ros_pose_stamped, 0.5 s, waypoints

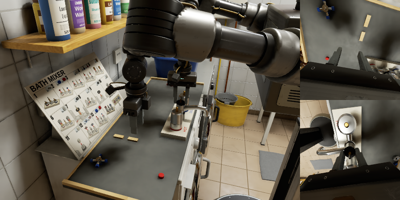R 408 12 970, 0 0 -100, 99 13 0, 33. L 516 234 968, 0 0 -100, 0 -100 0, 50. Base. Camera 275 831 1407, 27 -84 -47, -95 -31 -1
right_pose: {position: {x: 0.4083, y: 0.0115, z: 0.9695}, orientation: {x: -0.661, y: -0.750, z: 0.001, w: 0.001}}
right_gripper: {position: 0.0328}
left_pose: {position: {x: 0.5157, y: 0.2344, z: 0.9684}, orientation: {x: 1.000, y: -0.002, z: 0.002, w: 0.001}}
left_gripper: {position: 0.0501}
base: {forward: 0.0000, left: 0.0000, turn_left: 0.000}

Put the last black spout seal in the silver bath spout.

right_pose: {position: {x: 0.4083, y: 0.0114, z: 0.9661}, orientation: {x: -0.661, y: -0.750, z: 0.001, w: 0.000}}
right_gripper: {position: 0.0216}
left_pose: {position: {x: 0.5158, y: 0.2344, z: 0.9684}, orientation: {x: 1.000, y: -0.002, z: 0.002, w: 0.001}}
